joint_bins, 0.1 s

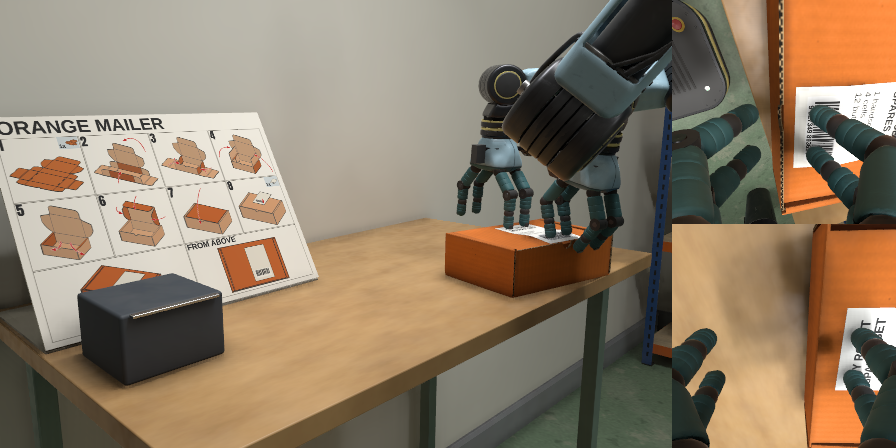R joints 50 17 -61 74 47 -91 -120, 525 -90 867, 5 -1 -100, -97 24 -5, 98, tips 19 -57 131, 19 57 131, -19 57 131, -19 -57 131. L joints 37 10 -75 102 28 -96 -116, 360 -50 859, 20 -5 -98, 95 -24 21, 37, tips 18 26 131, 19 -26 131, -19 -27 131, -19 26 131. Torso joints 766. Base. Camera -29 841 1057, 70 -69 -19, -70 -71 -1

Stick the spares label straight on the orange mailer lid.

129 129 129 132 129 124 130 207 128 128 128 128 128 128 128 128 128 128 128 128 128 128 128 128 128 128 128 84 128 128 128 128 128 128 128 128 128 128 128 128 128 128 128 128
